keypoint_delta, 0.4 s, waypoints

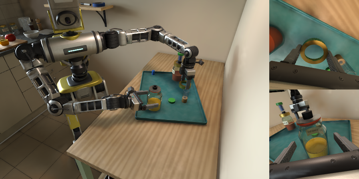R 76 541 681, 91 17 37, 38 0 -93, 110. L 302 559 843, 0 100 0, 8 0 -100, 71. Base. Camera 616, -1 58 82, 100 2 0

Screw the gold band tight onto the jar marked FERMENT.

R525505510499500501499500500 L453430464518500516479499487 B500500500
